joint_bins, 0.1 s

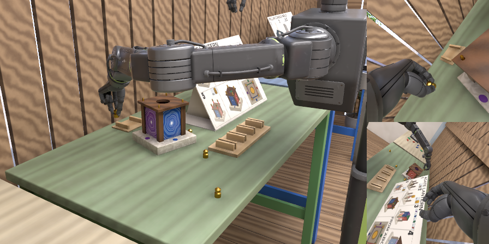R joints 164 69 -138 98 138 -80 -38, 423 -319 383, 0 0 -100, 45 89 0, 21, tips 12 23 104, 20 56 105, 6 56 105, -8 33 55, -18 33 50. L joints 90 50 -97 91 76 -47 22, 613 203 118, 1 0 -100, -90 43 0, 6, tips 13 -29 104, 20 -46 105, 5 -49 105, -8 -34 49, -18 -33 45. Torso joints 736. Base. Camera -65 1072 502, 43 -83 -36, -89 -46 -1

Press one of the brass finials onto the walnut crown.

128 128 128 128 128 128 128 66 128 128 128 128 128 128 128 128 128 128 128 128 128 128 128 133 127 130 138 125 119 140 0 128 128 128 128 128 128 128 128 128 128 128 128 128 128 128 128 128 128 128
